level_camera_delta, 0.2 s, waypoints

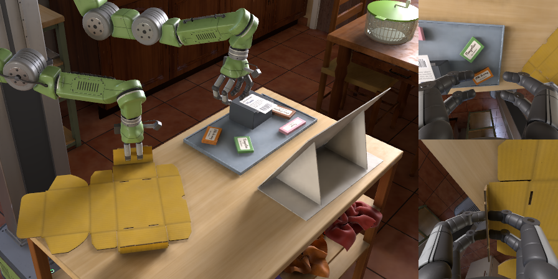R -217 1023 1327, -4 99 16, 17 17 -97, 0, tips 18 -8 130, 18 6 130, -18 6 130, -18 -8 130. L 91 878 1432, -10 99 -11, -68 -14 -72, 44, tips 18 30 131, 18 -30 131, -18 -30 131, -18 30 130. Base. Camera 1068, 1 59 81, 100 -3 0

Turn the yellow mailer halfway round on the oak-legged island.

R535501499508524500500t500510493i500481486m500480485r500521485 L504499508500500500499t500500500i500500500m500500500r500500500 B500500500
